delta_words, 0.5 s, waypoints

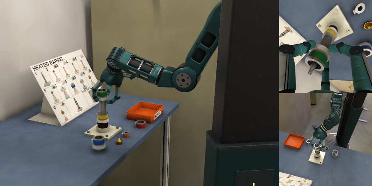R -142 492 1387, -30 93 21, -12 18 -98, 41, tips 0 -35 152, 15 9 147, -30 17 152. Base. Camera 652, 0 32 95, 100 0 0

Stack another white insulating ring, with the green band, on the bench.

R up 76 near 36 tipaway 0 close 15t500513496i499500500m515491495 B500500500
